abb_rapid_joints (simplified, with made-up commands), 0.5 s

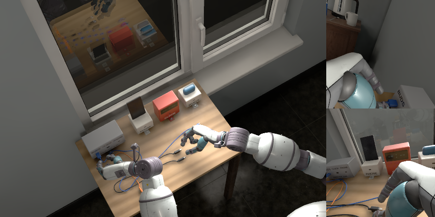R joints 62 30 -41 105 36 -50 67, 776 26 61, 8 72 -69, 100 -8 3, 9, tips 21 37 153, 23 79 155, 9 54 93. L joints 59 18 -18 92 -28 -85 124, 903 360 79, 78 8 -62, 11 -99 1, 9, tips 22 -38 153, 23 -79 155, 8 -54 93. Torso joints 397. Base. Camera 81 417 1946, 43 -19 -88, -51 -86 -7
T_ROB_R: MoveAbsJ [61.6,29.7,-41.4,105.1,35.9,-50.4,67.4], v10, fine, tool0;
T_ROB_R: g_MoveTo 9.2;
T_ROB_R: Set_thumb [21.4,37.1,153.1];
T_ROB_R: Set_index [23.3,79.0,154.6];
T_ROB_R: Set_middle [8.7,54.4,92.9];
T_ROB_L: MoveAbsJ [58.8,17.9,-17.6,92.1,-28.0,-85.1,124.2], v10, fine, tool0;
T_ROB_L: g_MoveTo 8.5;
T_ROB_L: Set_thumb [21.6,-37.6,153.2];
T_ROB_L: Set_index [23.4,-79.0,154.9];
T_ROB_L: Set_middle [8.5,-54.0,92.9];
Set_torso [397.4];
Set_base [0.0,0.0,0.0];

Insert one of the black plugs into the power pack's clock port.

T_ROB_R: MoveAbsJ [61.2,29.7,-41.5,105.1,36.7,-50.9,67.8], v20, fine, tool0;
T_ROB_R: g_MoveTo 9.4;
T_ROB_R: Set_thumb [21.5,36.8,153.0];
T_ROB_R: Set_index [23.1,79.6,154.7];
T_ROB_R: Set_middle [8.7,54.4,93.1];
T_ROB_L: MoveAbsJ [51.1,25.2,-23.3,103.6,-31.4,-74.4,122.6], v150, fine, tool0;
T_ROB_L: Set_thumb [21.5,-38.0,153.5];
T_ROB_L: Set_index [23.5,-78.7,154.3];
T_ROB_L: Set_middle [8.5,-54.0,93.1];
